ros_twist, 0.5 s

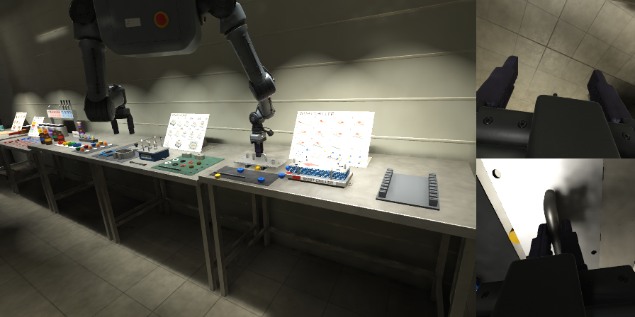R 406 -359 66, 1 0 -100, 85 -52 1, 17. L 342 361 260, 0 0 -100, -29 -96 0, 94. Base. Camera -1034 -328 505, 95 6 -30, 4 -100 -8

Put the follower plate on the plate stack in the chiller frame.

right_twist: {linear: {x: -0.003, y: -0.005, z: 0.025}, angular: {x: 0.00, y: 0.00, z: 0.00}}
right_gripper: {position: 0.000}
left_twist: {linear: {x: 0.000, y: 0.000, z: 0.000}, angular: {x: 0.00, y: 0.00, z: 0.00}}
left_gripper: {position: 0.094}
cmd_vel: {linear: {x: 0.000, y: 0.000}, angular: {z: 0.000}}
